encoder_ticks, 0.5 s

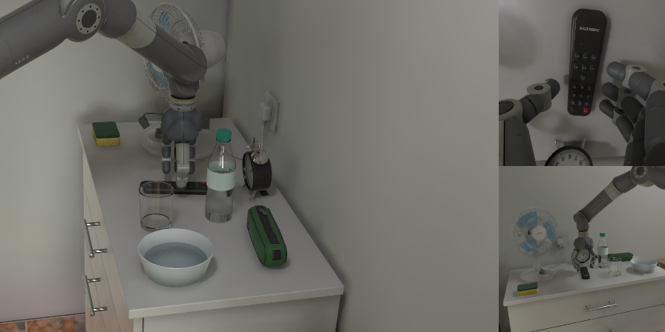R joints 60 65 8 61 -26 64 -61, 462 -587 50, 0 0 -100, 99 -14 0, 58, tips 0 -43 176, 30 41 178, 0 38 178, -30 39 178. Torso joints 828. Camera -1303 -167 967, 85 -29 -44, -29 -96 7
2728,2788,2139,2737,1752,2777,1357,58,0,-43,176,30,41,178,0,38,178,-30,39,178,828

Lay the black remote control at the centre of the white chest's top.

2716,2780,2132,2754,1760,2769,1399,71,0,-49,176,30,46,178,0,46,178,-30,46,178,828
